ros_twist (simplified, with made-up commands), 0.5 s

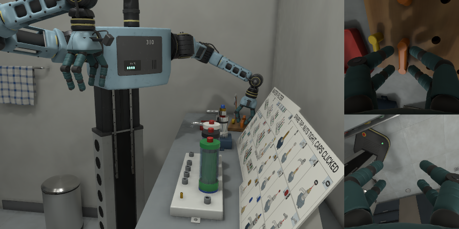R 351 -301 351, -1 0 -100, 45 -89 0, 56, tips 19 -36 131, 19 36 131, -19 36 131, -19 -36 131. L 106 613 49, -20 -14 -97, 79 57 -25, 23, tips 18 20 131, 19 -19 131, -19 -20 131, -19 19 131. Base. Camera 1124 -582 464, -79 57 -24, 59 81 0

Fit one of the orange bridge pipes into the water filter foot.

right_twist: {linear: {x: 0.000, y: 0.000, z: 0.000}, angular: {x: 0.00, y: 0.00, z: 0.00}}
right_gripper: {position: 0.057}
right_thumb: {thumb_x: 0.000, thumb_y: 0.000, thumb_z: 0.000}
right_index: {index_x: 0.000, index_y: 0.000, index_z: 0.000}
right_middle: {middle_x: 0.000, middle_y: 0.000, middle_z: 0.000}
right_ring: {ring_x: 0.000, ring_y: 0.000, ring_z: 0.000}
left_twist: {linear: {x: 0.000, y: 0.001, z: -0.006}, angular: {x: 0.00, y: 0.00, z: 0.00}}
left_gripper: {position: 0.013}
left_thumb: {thumb_x: 0.000, thumb_y: -0.010, thumb_z: 0.000}
left_index: {index_x: 0.000, index_y: 0.011, index_z: -0.001}
left_middle: {middle_x: 0.000, middle_y: 0.009, middle_z: 0.000}
left_ring: {ring_x: 0.000, ring_y: -0.008, ring_z: 0.000}
cmd_vel: {linear: {x: 0.000, y: 0.000}, angular: {z: 0.000}}
